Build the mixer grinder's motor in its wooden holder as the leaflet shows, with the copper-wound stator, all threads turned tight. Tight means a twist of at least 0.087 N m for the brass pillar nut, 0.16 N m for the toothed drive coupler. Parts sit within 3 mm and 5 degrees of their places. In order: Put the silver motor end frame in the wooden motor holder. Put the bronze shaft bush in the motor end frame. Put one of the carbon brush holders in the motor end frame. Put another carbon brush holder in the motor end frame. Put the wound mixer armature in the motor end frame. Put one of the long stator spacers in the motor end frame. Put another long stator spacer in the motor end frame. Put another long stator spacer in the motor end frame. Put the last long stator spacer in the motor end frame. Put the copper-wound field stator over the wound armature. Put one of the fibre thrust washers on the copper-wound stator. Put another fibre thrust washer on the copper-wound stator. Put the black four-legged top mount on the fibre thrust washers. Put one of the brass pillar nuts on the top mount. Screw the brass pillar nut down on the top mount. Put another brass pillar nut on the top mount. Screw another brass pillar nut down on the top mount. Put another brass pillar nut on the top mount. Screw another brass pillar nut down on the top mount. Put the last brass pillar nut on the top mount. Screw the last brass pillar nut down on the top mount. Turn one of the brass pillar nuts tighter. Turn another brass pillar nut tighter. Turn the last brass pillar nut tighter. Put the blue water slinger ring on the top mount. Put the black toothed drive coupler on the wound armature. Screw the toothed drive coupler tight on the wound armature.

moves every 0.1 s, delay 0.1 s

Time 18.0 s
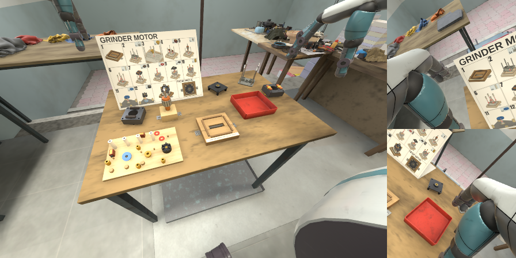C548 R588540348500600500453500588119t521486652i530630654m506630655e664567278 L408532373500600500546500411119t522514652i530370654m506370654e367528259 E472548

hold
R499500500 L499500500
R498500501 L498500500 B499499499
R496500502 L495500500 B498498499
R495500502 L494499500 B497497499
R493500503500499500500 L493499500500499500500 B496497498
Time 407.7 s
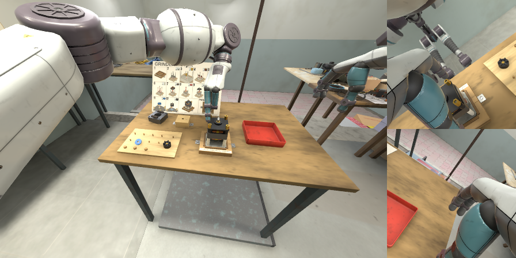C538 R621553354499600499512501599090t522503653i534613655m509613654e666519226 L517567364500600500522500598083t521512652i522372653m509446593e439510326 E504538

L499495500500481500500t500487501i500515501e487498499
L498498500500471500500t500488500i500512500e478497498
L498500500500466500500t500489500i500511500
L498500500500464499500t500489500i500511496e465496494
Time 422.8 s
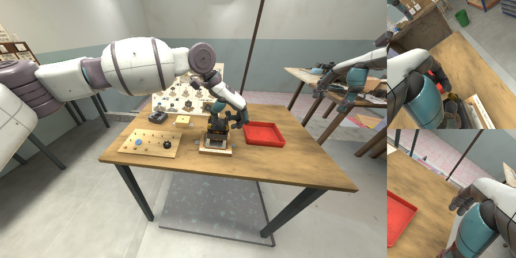C538 R621554355499600499512501599090t522503653i534613655m509613654e666519226 L532575346500600500401500515010t524463633i526420635m509446592e399531321 E504538

L499486499500483500500
L496486499500474500500
L493487499500467500500
L492490499500464500500e487465486
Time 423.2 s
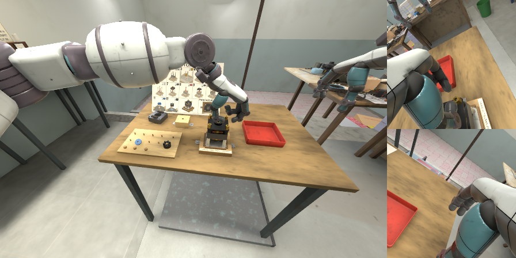C538 R621553354499600499512501599090t522503653i534613655m509613654e666519226 L530569346499600500402499480010t524463633i526420635m509446593e394520317 E504538

L491492499501463500500e491463486
L491495499501463500500e496468489
L491496499501463500500e501472492
L491498500501463500500e509476496
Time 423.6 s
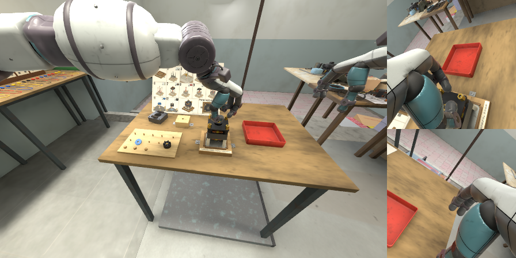C538 R621553355499600499512501599090t522503653i534613655m509613654e666519226 L526567346499600499426499433010t524463633i526420635m509446593e392507312 E504538

L491499500501463501500e514478499
L492499500501464501500e520478501
L492500500501463501500e524477502
L492500499500463501500e528483505
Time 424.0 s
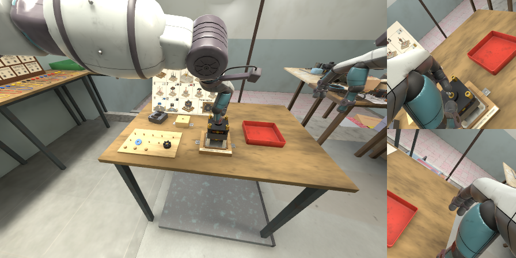C538 R621553355499600499512501599090t522503653i534613655m509613654e666519226 L523567346501600500471500404010t524463633i526420635m509446593e399498312 E504538

L491499500500463502500e529498511
L490500500500463502500e531501512
L490502500500463502500e532497510
L491502500500463502500e534488506
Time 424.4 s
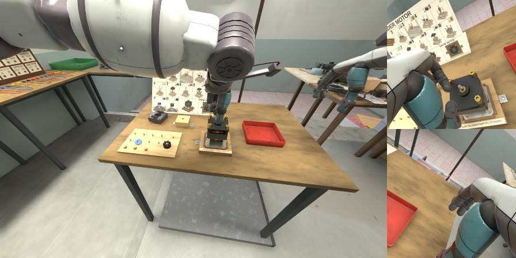C538 R621553354500600499512501599090t522503653i534613655m509613654e666519226 L519566346501600500525499403010t524463633i526420635m509446593e410497316 E504538

L491504500500463502500e535484503
L492507500500464502500e534490504
L493512500500466503500e531499507
L496513500499472502500e526503507
